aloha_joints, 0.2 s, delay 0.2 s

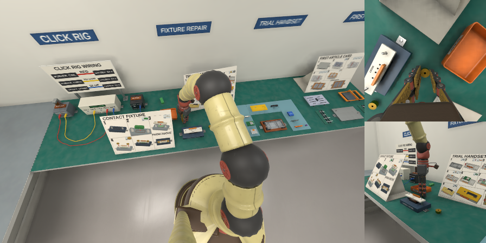R joints -26 34 33 80 1 34 -117, 580 273 32, -1 0 -100, 60 80 0, 25. Torso joints 265. Base. Camera 45 206 939, 49 7 -87, 15 -99 0
[-0.457, 0.586, 0.569, 1.399, 0.013, 0.585, -2.048, 0.19, 0.265, 0.000, 0.000, 0.000]

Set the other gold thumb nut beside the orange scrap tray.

[-0.459, 0.592, 0.570, 1.395, 0.003, 0.586, -2.032, 0.31, 0.265, 0.000, 0.000, 0.000]
